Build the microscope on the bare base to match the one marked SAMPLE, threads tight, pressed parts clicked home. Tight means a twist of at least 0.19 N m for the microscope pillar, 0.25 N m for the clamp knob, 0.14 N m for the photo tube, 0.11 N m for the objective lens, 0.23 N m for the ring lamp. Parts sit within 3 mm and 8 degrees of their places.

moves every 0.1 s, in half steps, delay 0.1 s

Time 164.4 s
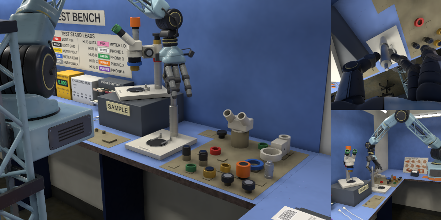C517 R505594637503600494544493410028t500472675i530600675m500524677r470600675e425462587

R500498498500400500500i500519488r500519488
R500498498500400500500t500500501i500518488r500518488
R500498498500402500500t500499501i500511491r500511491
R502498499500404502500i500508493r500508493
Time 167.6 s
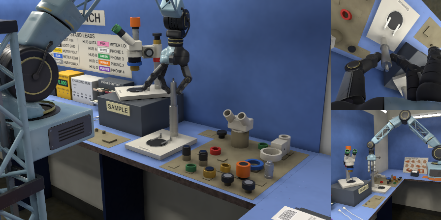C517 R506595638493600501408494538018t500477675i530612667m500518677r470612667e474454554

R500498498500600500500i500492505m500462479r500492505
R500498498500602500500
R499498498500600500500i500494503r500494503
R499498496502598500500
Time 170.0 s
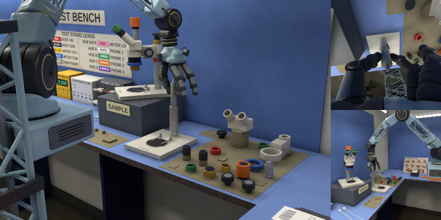C517 R506594638505600495566493425018t500478675i530595676m500519678r470594676e428459583

R495502495500536500500
R495500495498528500500
hold
hold
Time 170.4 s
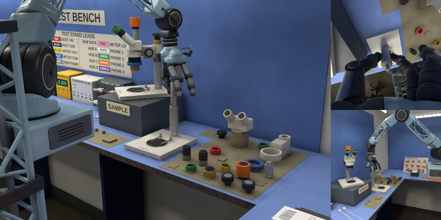C517 R506594638504600494551493414018t500478675i530595676m500519678r470594676e426460585

R495502495500522502500
R495502495500540502500
R495502495498532500500
R495502495498512500500
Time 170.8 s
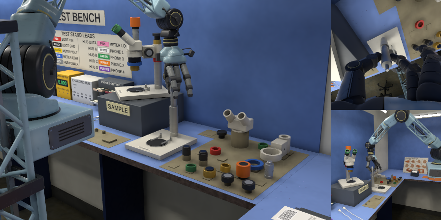C517 R506594638503600494536494407018t500478675i530595676m500519678r470594676e425462586

hold
hold
R495502495500520502500
R495502495500538502500
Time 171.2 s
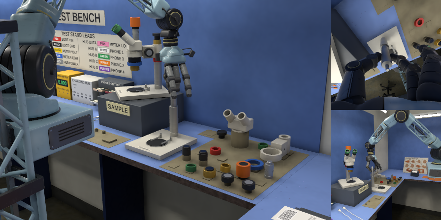C517 R506594638503600494533493406018t500478675i530595676m500519678r470594676e424462587

R495502495498532500500
R495502495498514500500
hold
hold
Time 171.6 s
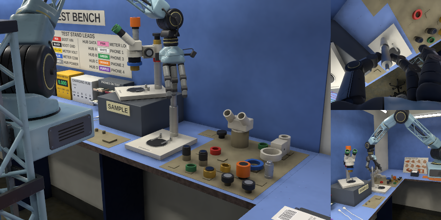C517 R506594638502600493516493401018t500478675i530595676m500519678r470594676e423464588

R497502495500522502500
R497502495500540502500
R497502495498534501500
R500502494498514500500
hold
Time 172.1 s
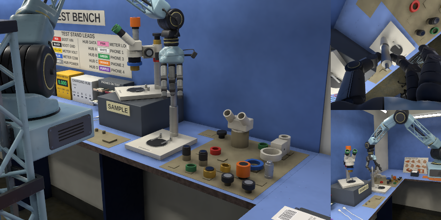C517 R505594638500600493497493400017t500478675i530595676m500518677r470594676e422466590

hold
R501502496500520500500
R501502496500536500500
R501502494498530501500
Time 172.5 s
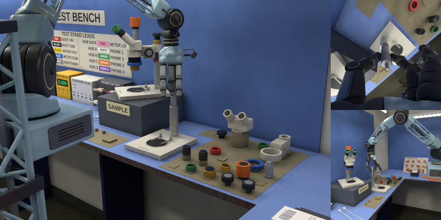C517 R505594639500600493492493401016t500478675i530595676m500518677r470594676e421466590

hold
hold
R504502493500500500500m500465480
hold
